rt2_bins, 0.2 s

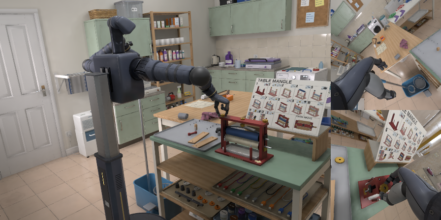R 437 -432 233, 0 0 -100, 73 -68 0, 12, tips 16 28 124, 15 65 126, 7 45 63, -10 42 56, -22 42 51. L 410 345 512, 0 1 -100, -100 0 0, 75, tips 15 -2 125, 24 -92 125, 6 -92 126, -10 -40 66, -21 -40 59. Base. Camera -815 -1356 701, 63 73 -26, 74 -67 -8

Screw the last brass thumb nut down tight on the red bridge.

0 128 128 128 127 127 51 255 128 120 131 126 137 132 128 128 128 128 128 128 128 128 128 128 128 128 128 128 128 55 128 128 128 128 128 128 128 128 128 128 128 128 128 128 128 128 128 128
